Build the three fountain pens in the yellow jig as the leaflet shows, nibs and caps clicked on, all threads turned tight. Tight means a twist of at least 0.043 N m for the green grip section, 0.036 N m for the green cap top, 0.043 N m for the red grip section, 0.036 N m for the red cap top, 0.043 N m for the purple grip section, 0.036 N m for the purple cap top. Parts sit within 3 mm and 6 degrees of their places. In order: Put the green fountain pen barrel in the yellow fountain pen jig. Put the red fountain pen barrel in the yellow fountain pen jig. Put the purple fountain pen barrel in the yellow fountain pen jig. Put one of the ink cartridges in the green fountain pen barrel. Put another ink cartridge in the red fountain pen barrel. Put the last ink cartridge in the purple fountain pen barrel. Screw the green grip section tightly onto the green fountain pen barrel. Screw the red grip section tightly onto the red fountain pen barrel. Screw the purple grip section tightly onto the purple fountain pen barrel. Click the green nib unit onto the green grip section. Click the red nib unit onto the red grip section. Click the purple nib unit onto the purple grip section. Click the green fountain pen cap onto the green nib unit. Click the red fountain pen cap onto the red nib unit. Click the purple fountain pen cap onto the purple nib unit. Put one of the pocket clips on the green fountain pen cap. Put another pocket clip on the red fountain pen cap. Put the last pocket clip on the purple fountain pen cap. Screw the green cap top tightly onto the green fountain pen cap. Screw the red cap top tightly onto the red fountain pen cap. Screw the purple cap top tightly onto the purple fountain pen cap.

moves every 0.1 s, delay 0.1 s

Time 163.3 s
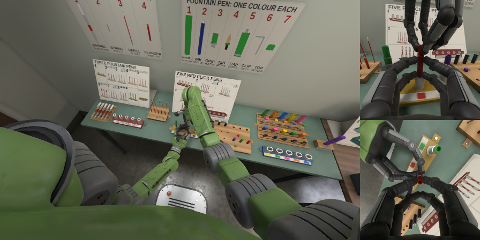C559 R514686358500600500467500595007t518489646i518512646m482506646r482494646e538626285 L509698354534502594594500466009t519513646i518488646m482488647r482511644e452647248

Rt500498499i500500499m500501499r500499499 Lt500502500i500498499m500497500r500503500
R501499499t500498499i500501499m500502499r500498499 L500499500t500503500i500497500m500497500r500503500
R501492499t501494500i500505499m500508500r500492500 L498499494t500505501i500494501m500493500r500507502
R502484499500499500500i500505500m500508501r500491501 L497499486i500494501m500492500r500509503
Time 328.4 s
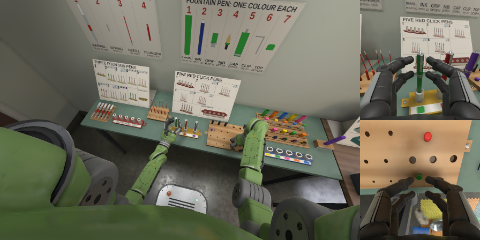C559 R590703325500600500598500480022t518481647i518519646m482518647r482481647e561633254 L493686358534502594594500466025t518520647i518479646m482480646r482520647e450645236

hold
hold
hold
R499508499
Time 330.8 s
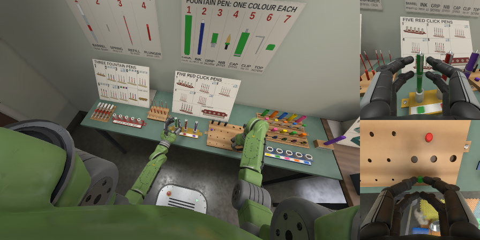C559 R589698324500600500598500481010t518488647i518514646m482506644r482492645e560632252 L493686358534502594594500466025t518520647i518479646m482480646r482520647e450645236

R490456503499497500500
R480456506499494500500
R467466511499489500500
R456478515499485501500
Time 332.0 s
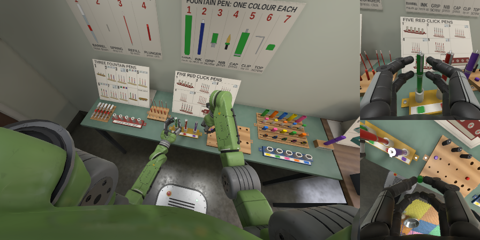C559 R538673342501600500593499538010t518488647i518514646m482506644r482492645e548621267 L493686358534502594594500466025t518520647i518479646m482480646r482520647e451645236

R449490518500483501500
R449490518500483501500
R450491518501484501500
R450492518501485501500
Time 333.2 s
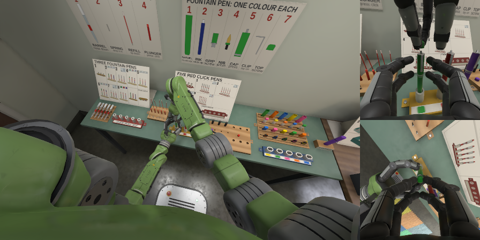C559 R497671356501600500566500575010t518488647i518514646m482506644r482492645e529610286 L493686358534502594594500466025t518520647i518479646m482480646r482520647e451645236

hold
R501500499
hold
R502500499
hold
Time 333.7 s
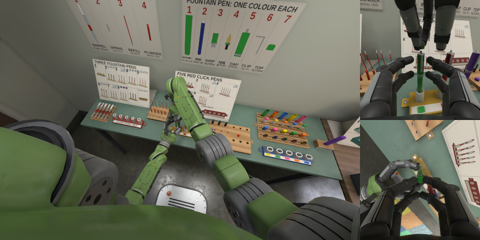C559 R497671356500600500566499575010t518488647i518514646m482506644r482492645e529611286 L493686358534502594594500466025t518520647i518479646m482480646r482520647e451645236

hold
R501499498
hold
hold
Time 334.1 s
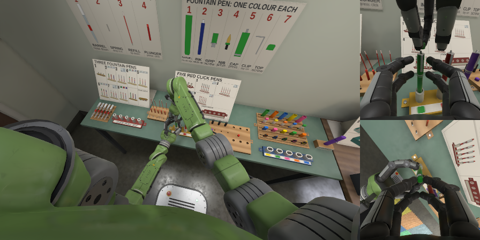C559 R497671356500600500566499575010t518488647i518514646m482506644r482492645e530611286 L493686358534502594594500466025t518520647i518479646m482480646r482520647e451645236

R500501498 Lt500498499i500502499m500502499r500498499
R500503498 Lt500494498i500507498m500507498r500493498
R501505498 Lt500499500i500501500m500501500r500499500
R501505499 Lt500497499i500504499m500504499r500495499
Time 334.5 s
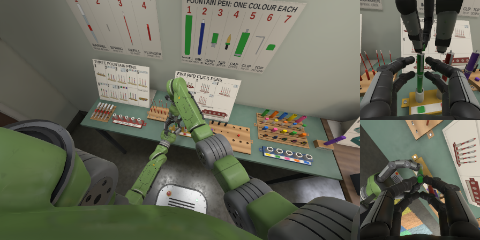C559 R497672356501600500566500575010t518488647i518514646m482506644r482492645e530611286 L493686358534502594594500466018t518517646i518483645m482483645r482517645e451645236

R501504499 Lt500500501i500499501m500499501r500500501
Lt500496501i500502501m500503501r500497501
Li500502501r500497501
Lt501500500i500504500m500504500r500496500
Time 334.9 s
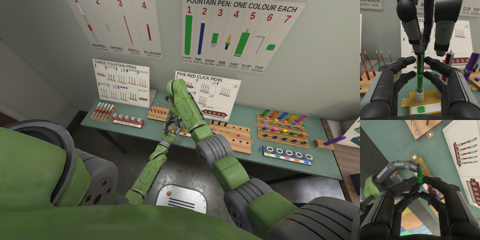C559 R497674356500600501566499575010t518488647i518514646m482506644r482492645e530612286 L493686358534502594594500466016t518515647i518484646m482484646r482516647e451645236

Lt500501499i500504500m500505500r500500499
Lt500498499i500502500m500501500r500499499
Lt500494498i500504498m500505498r500493498
Lt500490497i500508496m500509496r500487496
Li500509496m500510496
hold
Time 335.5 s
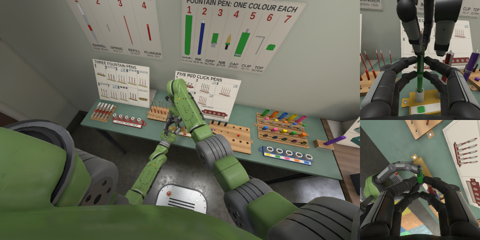C559 R497674356500600501566499575009t518488647i518514646m482506644r482492645e530612286 L493686358534502594594500466011t518514646i518487646m482487646r482513646e451645236

Lm500510496
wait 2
R498500496500522500500t500509496i500487495m500492497r500508497
R495500494500544501500t500510496i500485495m500490496r500510496
R493500495500553501500t500510495i500484494
R493500497499554500500m500490495
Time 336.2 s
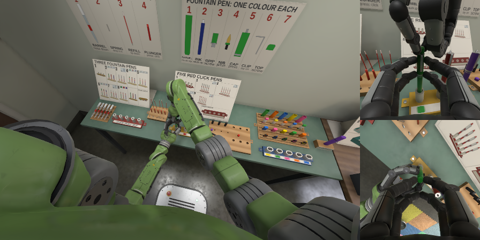C559 R496674355500600501586500551009t518488646i518513646m482505645r482493645e529613285 L493686358534502594594500466011t518514646i518487646m482487646r482513646e451645236

R493500498499554500500i500485494
R492500500500554500500
R493500501500554500500
R493500502500553500500
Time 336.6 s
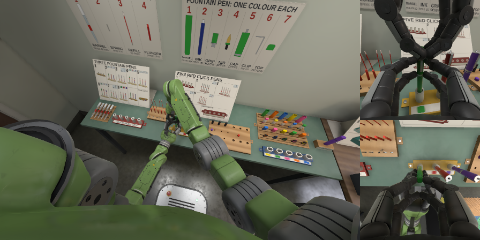C559 R493674355500600500596500473009t518488646i518512646m482505644r482493645e527615286 L493686358534502594594500466011t518514646i518487646m482487646r482513646e451645236

R494500504500554500500
R496500505500554500500
R498500506500554500500
R499500507500554500500 L501499499
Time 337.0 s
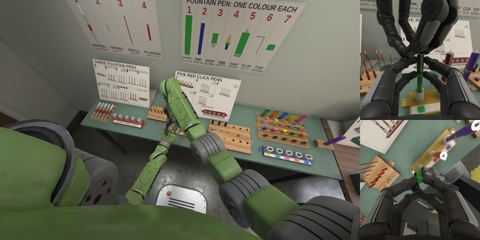C559 R490674357500600500549500413009t518487646i518512646m482505644r482493645e525614289 L493686358534502594594500466011t518514646i518487646m482487646r482513646e451645236

R501500507500554500500
R502499507501554500500
R504499507501554500500
R505500506501554501500
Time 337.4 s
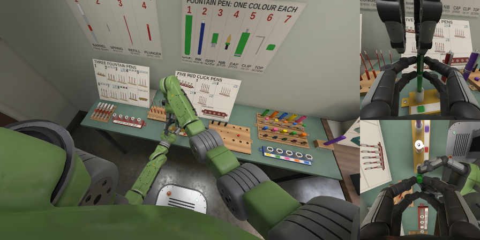C559 R490674361501600500462500407009t518487646i518512646m482505644r482493645e524613292 L493686358534502594594500466010t518514646i518487646m482487646r482513646e451645236

R507500505500554501500
R508499503500554500500
R508499502500554500500
R509500501500554500500
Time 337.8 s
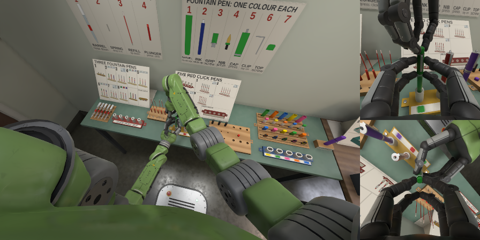C559 R492674363500600500407500463009t518487646i518512646m482505644r482493645e525613294 L493686358534502594594500466010t518514646i518487646m482487646r482513646e451645236

R509499499500554500500
R509499497501554500500
R508500495501553500500
R508500495500550500500t500509497i500489496m500493497r500508497
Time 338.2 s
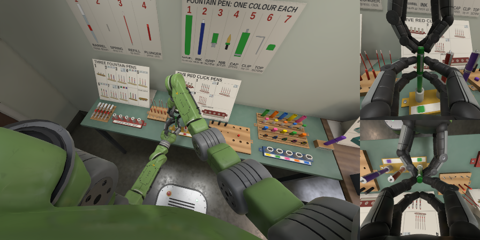C559 R496674363500600500409500541009t518488646i518512646m482505644r482493645e528616292 L493686358534502594594500466010t518513646i518487646m482487646r482513646e451645235

R505500496500532500500t500503499i500496499m500498499r500503499
R502500497500513500500t500499500i500501500m500501500r500499500
R501499498500503500500t500498500i500501500m500501500r500499500
R500499499500497500500t500498500i500501500m500501500r500498500
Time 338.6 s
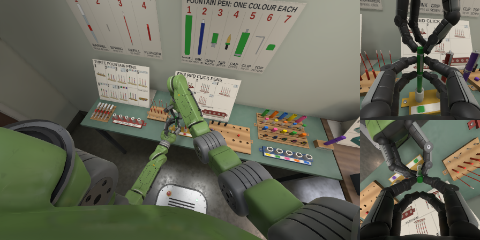C559 R497674362500600500431500573011t518487646i518514647m482506645r482492645e528617292 L493686358534502594594500466010t518513646i518487646m482487646r482513646e451645236

R498499501500478500500t500498500i500502500m500502500r500498500
R495499503500458500500t500495500i500504499m500507500r500493500
R493499503500448500500t500497500i500505499m500510501r500492501
R493499501500446500500t500498500i500503500m500509501r500493501
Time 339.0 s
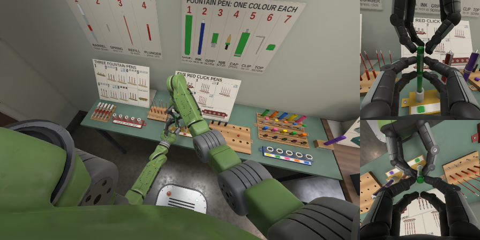C559 R496674363500600500408500540019t518482646i518517646m482510645r482488645e527615293 L493685358534502594594500466010t518513646i518487646m482487646r482513646e451645236

R492499499500445500500m500506501
R492498498500446501500r500497501
R493499496500446501500m500502501
R494499495501446500500
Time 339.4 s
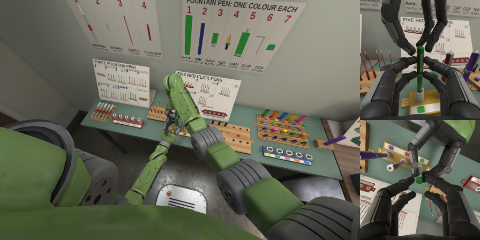C559 R492674363500600499404500471022t518482646i518520646m482518646r482482646e525613294 L493686358534502594594500466010t518513646i518487646m482487646r482513646e451645236

R495499493501446500500
R496499492500447500500
R497499491500446500500
R498499491500446500500
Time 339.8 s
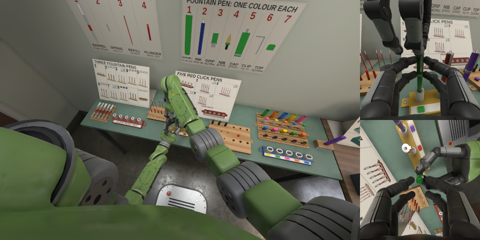C559 R490674361500600500454500411022t518482646i518520646m482519647r482481647e525613292 L493686358534502594594500466010t518513646i518487646m482487646r482513646e451645236

R501499491500447500500 Li500508497
R502500490500447500500
R504500490500446500500
R505499492500446500500
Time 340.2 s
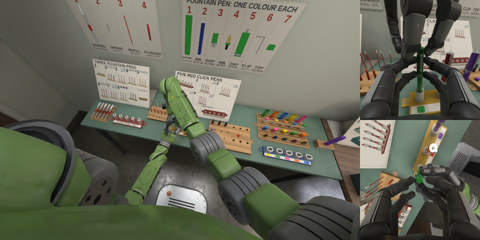C559 R490674357500600500541500409022t518482646i518520646m482519647r482481647e526615288 L493686358534502594594500466010t518513646i518487646m482487646r482513646e451645236

R506499493500446500500
R507499494500447500500
R509500495500446500500
R509499497500446500500
